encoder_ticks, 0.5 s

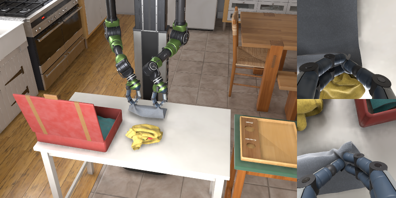R joints -28 -7 88 34 -50 106, 436 3 99, 25 0 -97, -13 -99 -3, 0, tips 0 -12 145, 12 3 146, -12 4 146. L joints -23 -9 90 -45 -81 -66, 435 169 99, 25 0 -97, 20 98 5, 0, tips 0 4 145, 12 -10 146, -12 -9 147. Torso joints 817. Base. Camera 2012 488 1232, -81 -20 -56, -23 97 -1
1728,1974,3049,2436,1483,3251,0,0,-12,145,12,3,146,-12,4,146,1786,1942,3076,1531,1126,1295,0,0,4,145,12,-10,146,-12,-9,147,817,0,0,2048

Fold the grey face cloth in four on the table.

1747,2015,2963,2473,1468,3227,0,0,18,127,12,-20,133,-12,-19,133,1799,1982,2994,1547,1137,1279,0,0,-24,125,12,12,135,-12,16,134,817,0,0,2048
